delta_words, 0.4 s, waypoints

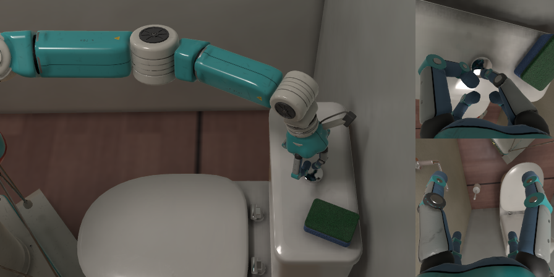R -450 866 287, 0 100 0, 78 0 62, 126, tips 0 -73 123, 72 0 123, 0 72 123, -72 0 123. L 151 1082 588, 24 96 -13, 79 -27 -55, 6, tips 0 0 123, 19 0 91, 0 -19 91, -19 0 91. Camera 1125, -5 85 52, 100 6 0

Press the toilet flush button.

R right 0 tipaway 0 L down 28 close 1t500499500i500500501m500500500r500500500
